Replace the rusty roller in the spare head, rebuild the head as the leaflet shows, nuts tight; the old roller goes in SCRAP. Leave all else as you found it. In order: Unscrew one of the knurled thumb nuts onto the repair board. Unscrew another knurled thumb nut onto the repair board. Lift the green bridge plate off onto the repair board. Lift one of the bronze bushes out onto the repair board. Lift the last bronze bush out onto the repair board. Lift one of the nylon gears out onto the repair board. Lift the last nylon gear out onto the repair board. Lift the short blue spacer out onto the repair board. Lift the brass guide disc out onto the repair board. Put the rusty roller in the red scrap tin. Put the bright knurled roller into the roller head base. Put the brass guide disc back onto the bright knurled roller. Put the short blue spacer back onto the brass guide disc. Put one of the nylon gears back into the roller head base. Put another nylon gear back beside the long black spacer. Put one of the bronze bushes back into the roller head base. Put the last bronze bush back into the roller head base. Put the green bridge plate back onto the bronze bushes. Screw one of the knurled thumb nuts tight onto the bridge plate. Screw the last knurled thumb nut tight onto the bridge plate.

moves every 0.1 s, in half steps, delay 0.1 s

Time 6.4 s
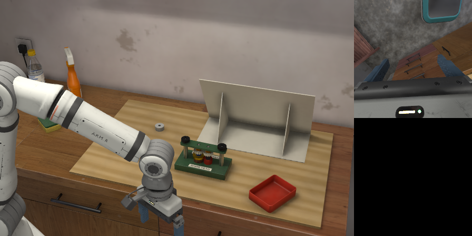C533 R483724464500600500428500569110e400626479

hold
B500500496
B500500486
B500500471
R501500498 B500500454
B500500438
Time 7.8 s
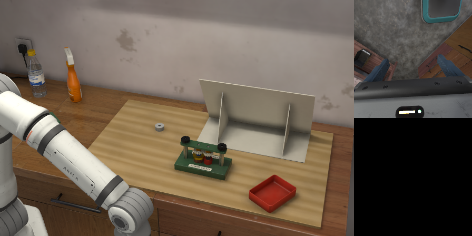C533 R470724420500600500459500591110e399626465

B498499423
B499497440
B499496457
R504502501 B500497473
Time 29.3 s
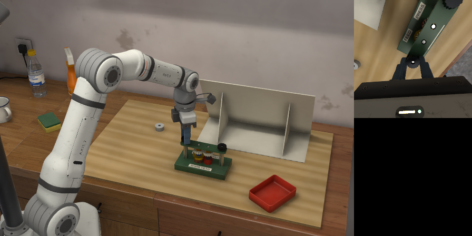C533 R501740584500600500540500408028e446638522

hold
R498500499
hold
hold
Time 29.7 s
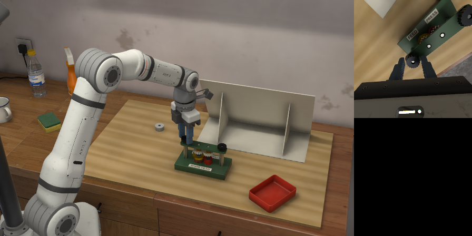C533 R501740584500600499553500415037e446638522

hold
R500500500500536500500
R500500500500574500500
R500498500500596500500
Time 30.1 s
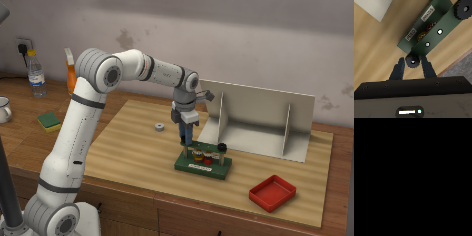C533 R501740584500600500536500407037e446638522

R500498500500606500500
R500500500500610500500
R500500500500610500500
R500500500500610500500
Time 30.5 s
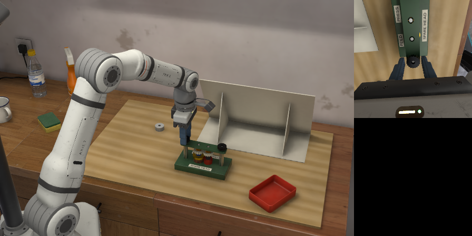C533 R501740584500600500449500414037e446638521

R500500500500610500500
R500500500500612500500
R500498500499612502500
R500498500499610502500
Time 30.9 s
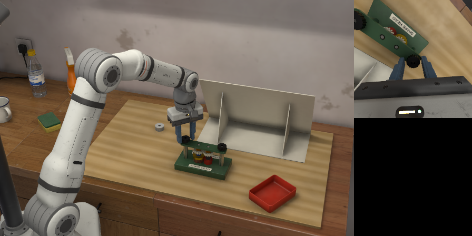C533 R501740584500600500404500471037e446638521

R500500500500610500500
R498500499500610500500
R498500499500610500500
R500500500500610500500
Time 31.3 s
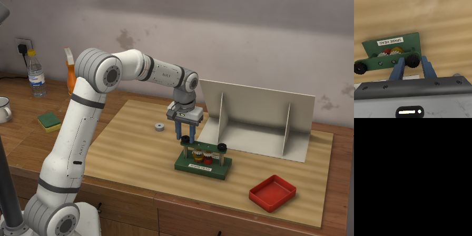C533 R501740584500600500414500551037e446638521

R500500500499610502500
R500498500499612502500
R500498500500612500500
R500500500500610500500
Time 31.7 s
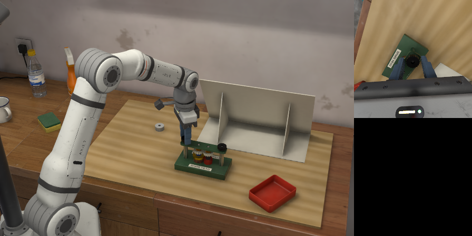C533 R501740584500600500481500598037e446638522

R500500500500610500500
R501500498500610500500
R500500500500610500500
R500500500499612502500
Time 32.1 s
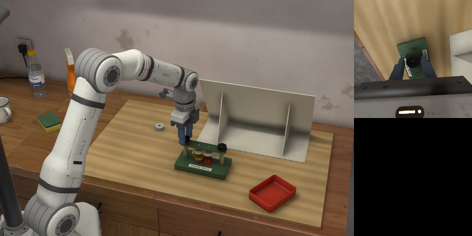C533 R501740584500600500560500580037e446638521

R500500500499612502500
R500500500500610500500
R498498499500608500500
R498498499500600500500
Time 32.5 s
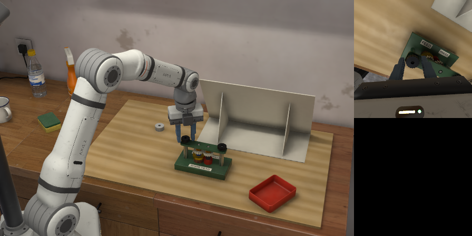C533 R501740584500600500600500509037e446638522

R500500500500586500500
R500500500500552500500
hold
hold
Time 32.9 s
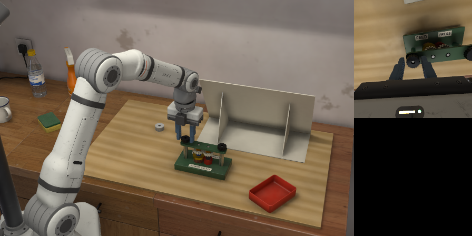C533 R501740584500600500591500459037e446638521

R500500500500500500487
hold
hold
hold
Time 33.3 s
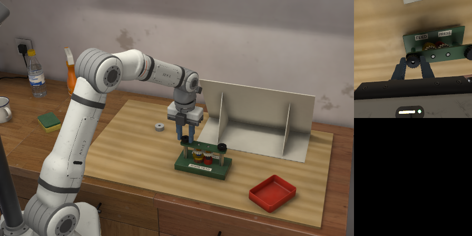C533 R501740584500600500591500459029e446638522

hold
hold
R500500500500500500494
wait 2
R500500500500462500500
R500498500500424500500
R500498500500404500500
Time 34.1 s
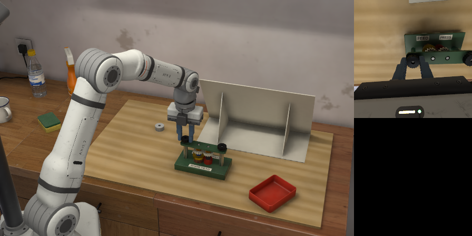C533 R501740584500600500599500486028e446638522

R500498500501396498500
R500498500501390498500
R500498500500390500500
R500498500500390500500
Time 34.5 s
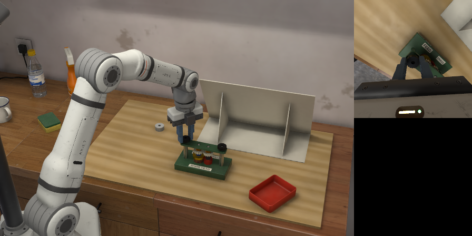C533 R501740584500600500584500554028e446638522

R500498500501390498500
R500498500501388498500
R500498500500388500500
R500498500502390501500
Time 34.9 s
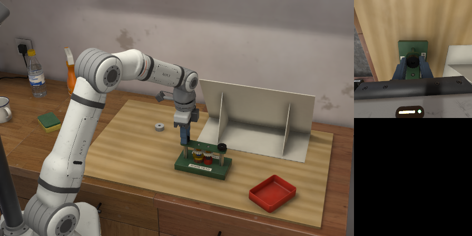C533 R501740584500600499516500599028e446638522

R500498500502390501500
R502498501500390500500
R502498501501390498500
R502498501502388499500
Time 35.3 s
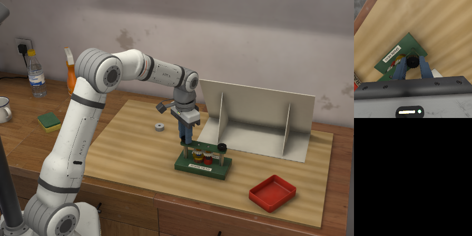C533 R501740584500600500438500579028e446638522

R500498500502388501500
R500498500500390500500
R500498500500390500500
R500498500500390500500
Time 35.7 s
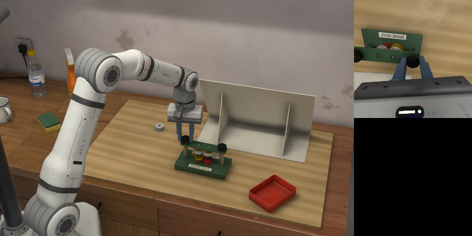C533 R501740583500600500400500506028e446638521

R500498500500390500500
R500498500502388501500
R500498500502388501500
R500498500500390500500
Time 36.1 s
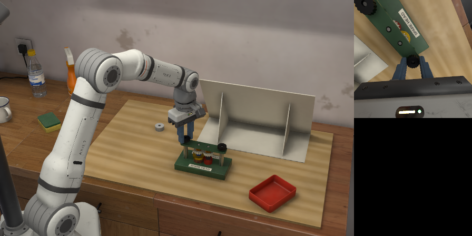C533 R501740583500600500429500430028e446638521

R500498500501390498500
R500498500501390498500
R500498500500390500500
R500498500502398501500
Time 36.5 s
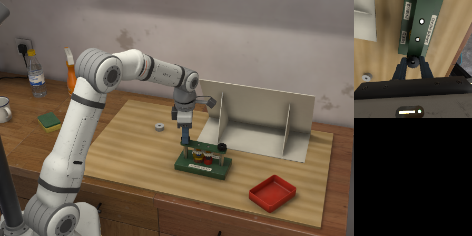C533 R501740584500600500514500401028e446638522

R500498500502414501510
R500498500500448500509
hold
hold
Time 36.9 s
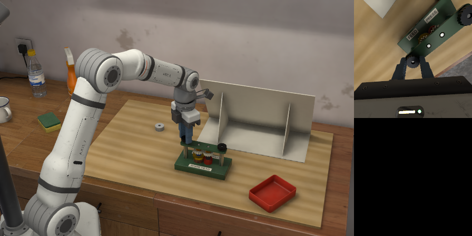C533 R501739584500600499553500415034e446638522

hold
hold
R500500500500538500500
R498500499500576500500
R498500499500596500500
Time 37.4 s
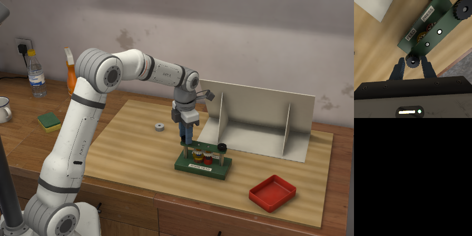C533 R501739584500600500535500406037e446638522

R500500500500604500500
R500500500500610500500
R500500500500612500500
R500500500500610500500
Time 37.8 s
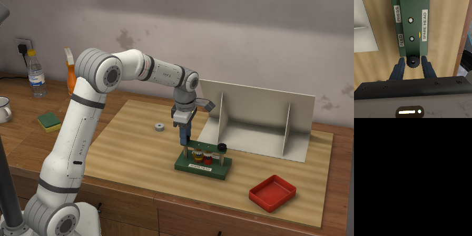C533 R501740584500600500458500409037e446638521

R500500500500610500500
R500498500499610502500
R500498500499610502500
R500500500498610499500
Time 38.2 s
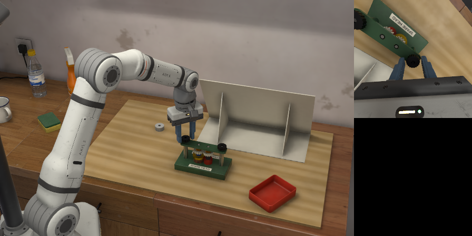C533 R501739584500600501402500480037e446638521

R500500500498610499500
R500500500500612500500
R501500498500612500500
R499500498499610502500
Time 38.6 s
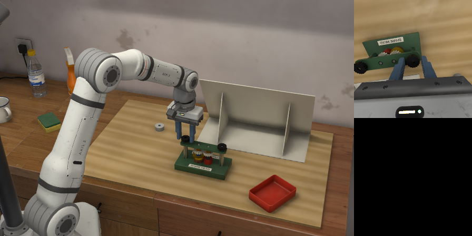C533 R501740584501600500414501551037e446638521

R498500499500610500500
R500500500500610500500
R500498500500610500500
R500498500500612500500
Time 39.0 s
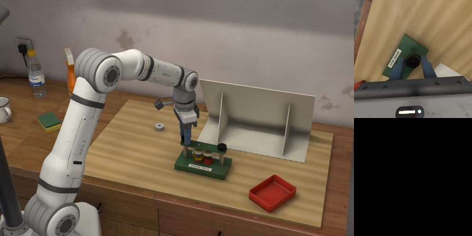C533 R501740583500600500480500598037e446638521

R500500500500612500500
R500500500500610500500
R500500500500610500500
R500500500500610500500
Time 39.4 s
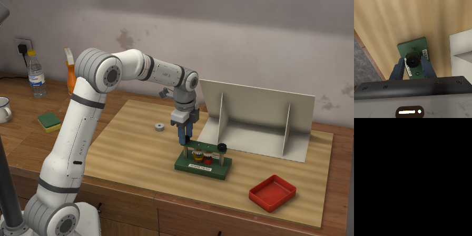C533 R501739584500600499560500580037e446638522

R500500500500610500500
R500498500500610500500
R500498500500610500500
R498500499500602500500
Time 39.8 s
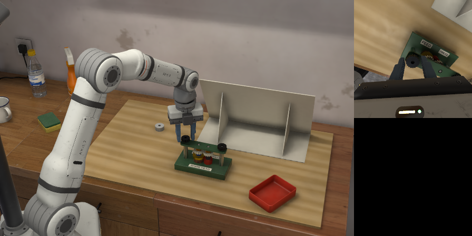C533 R501739584500600499600500510037e446638522

R498500499500586500500
R500500500500552500500
hold
hold
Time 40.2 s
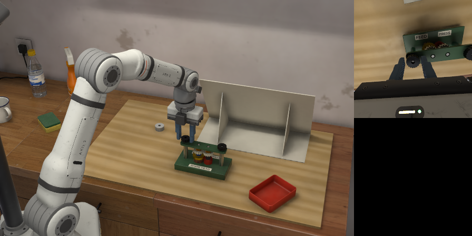C533 R501740584500600500591500459037e446638522

R500500500500500500487
hold
hold
hold
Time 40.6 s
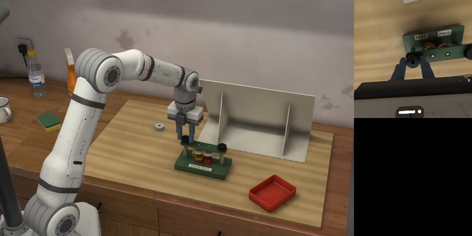C533 R501740584500600500591500458028e446638522

hold
hold
R500498500500498500494
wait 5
R500496500
hold
hold
R500496500500464500500
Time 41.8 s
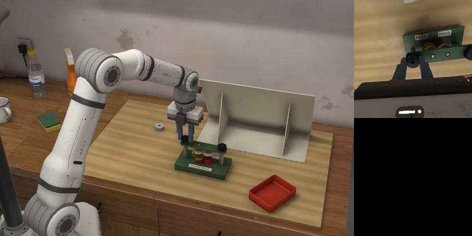C533 R501740584500600500591500459028e446638522

R500496500500426500500
R500496500500404500500
R500496500502394501500
R500496500502390501500
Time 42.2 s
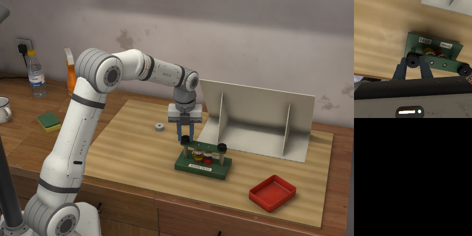C533 R501740584500600499600500505028e446638522

R500496500501390498500
R500496500501390498500
R500496500502390501500
R500496500502390501500
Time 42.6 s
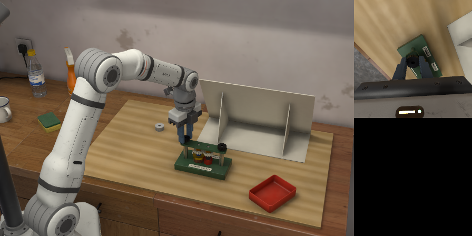C533 R501740584500600499564500577028e446638522

R500496500500390500500
R500496500501388498500
R500496500502388499500
R500496500502390501500
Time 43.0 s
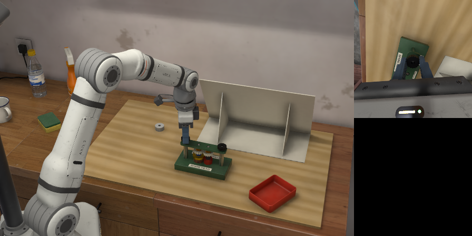C533 R501739584500600500486500599028e446638521

R500496500500390500500
R500496500500390500500
R500496500502390501500
R500496500502388501500
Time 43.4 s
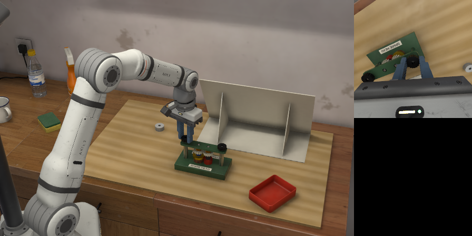C533 R501739584500600500417500556028e446638521

R500496500502388501500
R500496500502390501500
R500496500500390500500
R500496500500390500500
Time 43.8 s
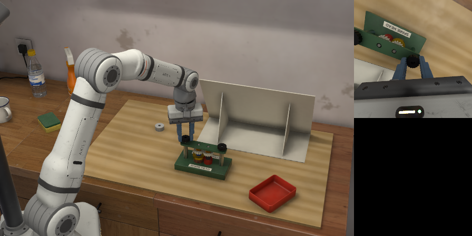C533 R501739584500600500403500475028e446638521

R500496500502390501500
R500496500502388501500
R500496500500388500500
R500496500501390498500
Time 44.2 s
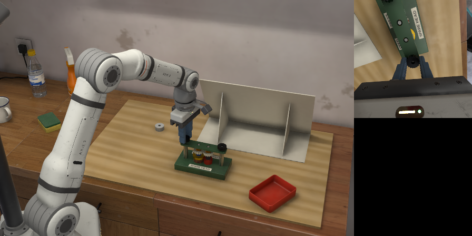C533 R501739584499600500454500411028e446638521

R500496500502392499500
R500496500502398501500
R500496500502414501510
R500496500502448501500
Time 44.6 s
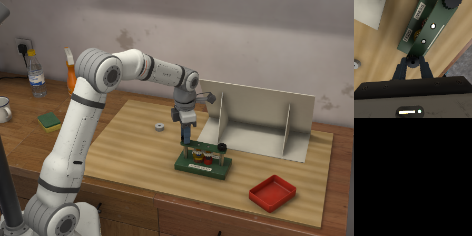C533 R501739584500600500532500405028e446638522

hold
R498500499500498500500
hold
R500500500
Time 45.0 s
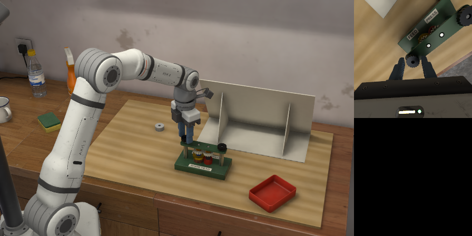C533 R501739584500600500553500415038e446638521

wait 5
R498500499
hold
R500500500
hold
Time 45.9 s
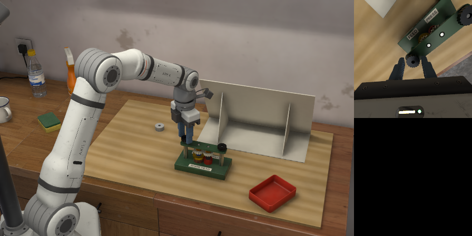C533 R501739584500600500553500415038e446638521

hold
R500500500500536500500
R500500500500574500500
R500500500500596500500
R498500499500606500500
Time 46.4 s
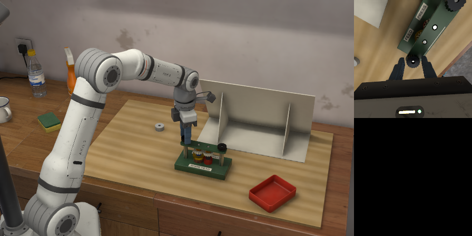C533 R501739584500600500519500402038e446638521

R498498499500610500500
R500498500500610500500
R501500498500610500500
R501500498499612502500
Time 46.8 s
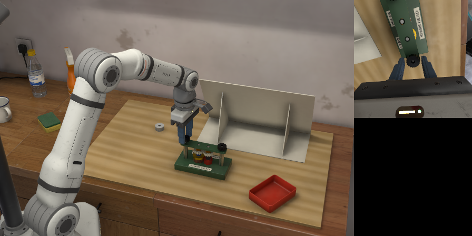C533 R501739584500600501440501420038e446638521

R500500500499612502500
R500500500498610499500
R500500500498610499500
R500498500500610500500
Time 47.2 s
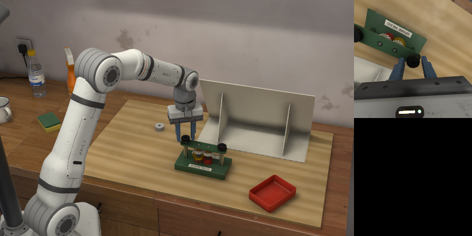C533 R501739584500600500400500501038e446638521

R500500500500610500500
R500500500500610500500
R498500499500612500500
R500500500500612500500
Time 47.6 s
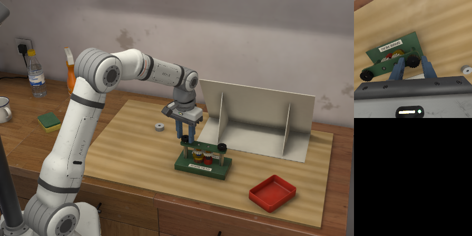C533 R501739584501600500426501568038e446638521

R500500500502610501500
R500500500502610501500
R500498500499610502500
R500498500499610502500
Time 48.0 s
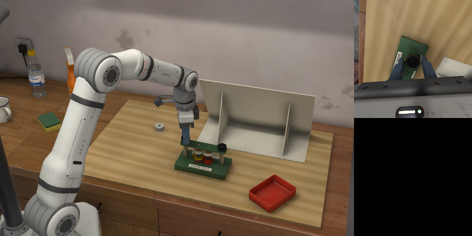C533 R501739583500600500501500600038e446638521

R500500500500610500500
R498500499500612500500
R498500499500612500500
R500500500500610500500
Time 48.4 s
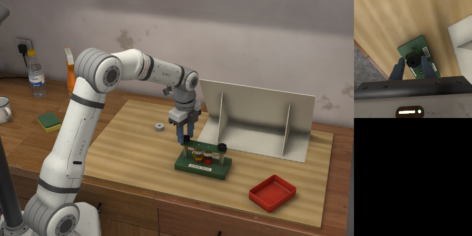C533 R501739584500600500575500566038e446638521

R500498500500610500500
R500498500500608500500
R500500500500600500500
R500500500499586502500
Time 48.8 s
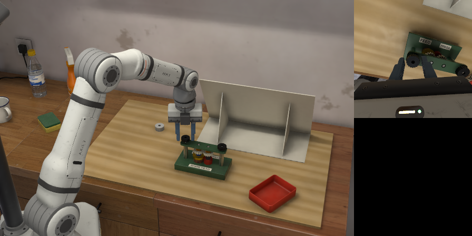C533 R501739584500600500599500490038e446638521

R500500500499552502500
R500500500500518500500
hold
R500498500500500500486
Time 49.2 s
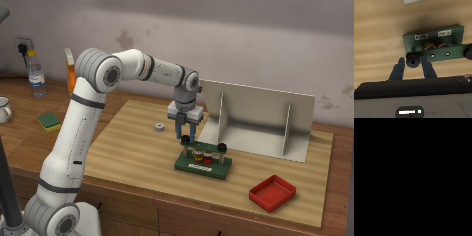C533 R501739584500600500591500459038e446638521

hold
R500500500
hold
hold
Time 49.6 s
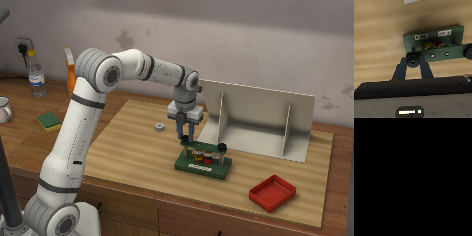C533 R501739584499600500591501459028e446638521

hold
R500500500501462498494
R500500500501424498500
R500500500500404500500
R500500500500394500500
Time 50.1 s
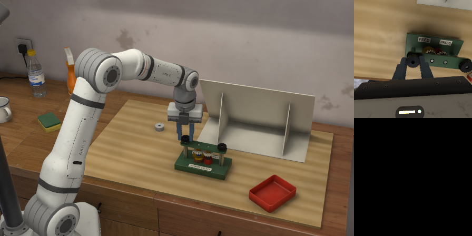C533 R501739584500600500600500495028e446638521

R500500500501390498500
R500500500501390498500
R500498500500390500500
R500498500500390500500
